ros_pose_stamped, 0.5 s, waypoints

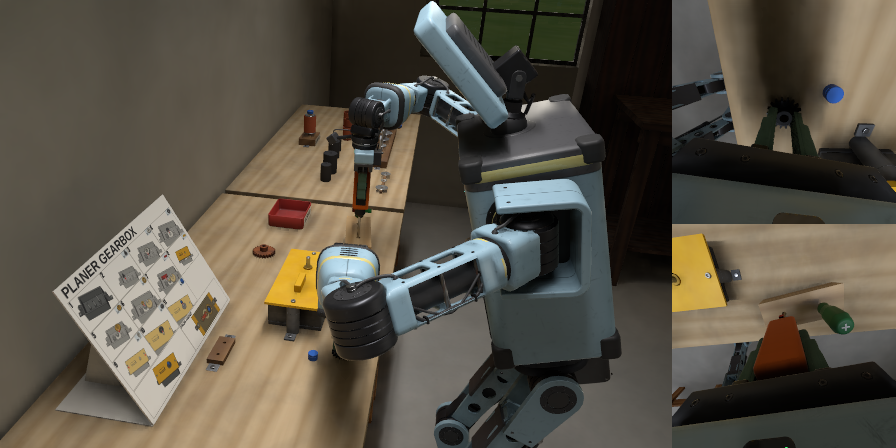R 374 -252 208, 0 1 -100, 11 -99 0, 42. L 350 162 20, 1 0 -100, 98 -21 1, 21. Base. Camera 231 1200 815, 13 -89 -44, -99 -16 4
right_pose: {position: {x: 0.3743, y: -0.2521, z: 0.2085}, orientation: {x: -0.998, y: -0.057, z: -0.001, w: 0.003}}
right_gripper: {position: 0.0419}
left_pose: {position: {x: 0.3496, y: 0.1623, z: 0.0202}, orientation: {x: 0.777, y: 0.630, z: 0.004, w: 0.002}}
left_gripper: {position: 0.0206}
base: {forward: 0.0000, left: 0.0000, turn_left: 0.000}

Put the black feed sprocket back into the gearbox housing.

right_pose: {position: {x: 0.3741, y: -0.2520, z: 0.1677}, orientation: {x: -0.998, y: -0.058, z: -0.001, w: 0.003}}
right_gripper: {position: 0.0319}
left_pose: {position: {x: 0.3495, y: 0.1626, z: 0.0201}, orientation: {x: 0.777, y: 0.630, z: 0.004, w: 0.002}}
left_gripper: {position: 0.0000}
base: {forward: 0.0001, left: 0.0000, turn_left: 0.000}
